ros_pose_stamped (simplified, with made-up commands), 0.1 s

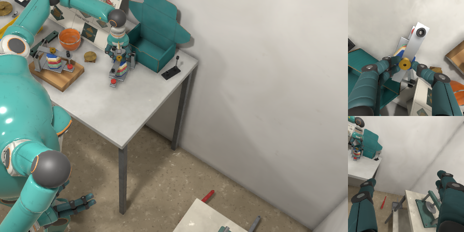R 155 -370 347, 90 42 -9, 40 -76 52, 126, tips 0 -75 146, 12 74 147, -12 74 147. L 453 318 118, 2 1 -100, -97 23 -1, 21, tips 0 19 145, 12 -19 146, -12 -20 146. Base. Camera 143 -971 1629, 25 51 -83, 95 -30 10
right_pose: {position: {x: 0.1549, y: -0.3702, z: 0.3469}, orientation: {x: 0.652, y: 0.347, z: 0.673, w: 0.037}}
right_gripper: {position: 0.1261}
right_thumb: {thumb_x: 0.0000, thumb_y: -0.0749, thumb_z: 0.1456}
right_index: {index_x: 0.0115, index_y: 0.0736, index_z: 0.1467}
right_middle: {middle_x: -0.0115, middle_y: 0.0736, middle_z: 0.1467}
left_pose: {position: {x: 0.4532, y: 0.3179, z: 0.1180}, orientation: {x: -0.620, y: 0.784, z: 0.000, w: 0.012}}
left_gripper: {position: 0.0215}
left_thumb: {thumb_x: 0.0000, thumb_y: 0.0194, thumb_z: 0.1453}
left_index: {index_x: 0.0115, index_y: -0.0187, index_z: 0.1456}
left_middle: {middle_x: -0.0115, middle_y: -0.0198, middle_z: 0.1463}
base: {forward: 0.0000, left: 0.0000, turn_left: 0.000}

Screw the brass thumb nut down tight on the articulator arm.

left_pose: {position: {x: 0.4533, y: 0.3170, z: 0.1179}, orientation: {x: -0.771, y: 0.636, z: 0.001, w: 0.010}}
left_gripper: {position: 0.0237}
left_thumb: {thumb_x: 0.0000, thumb_y: 0.0203, thumb_z: 0.1452}
left_index: {index_x: 0.0115, index_y: -0.0189, index_z: 0.1455}
left_middle: {middle_x: -0.0115, middle_y: -0.0200, middle_z: 0.1463}
base: {forward: 0.0000, left: 0.0001, turn_left: 0.000}
